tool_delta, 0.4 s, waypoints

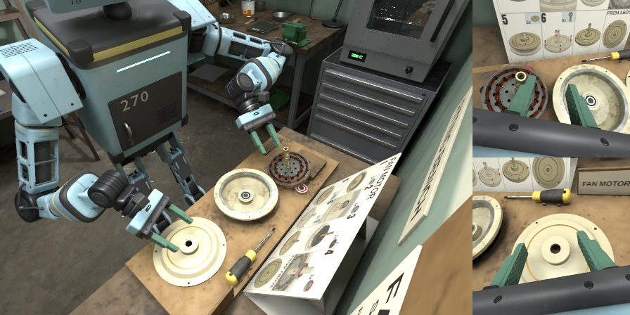R -155 601 343, 78 58 -25, -31 1 -95, 73. L 93 528 592, 44 61 -66, -87 9 -49, 45. Base. Camera 694, -1 69 72, 100 2 0

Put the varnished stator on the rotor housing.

R500500500 L474454498492492525500 B500500500
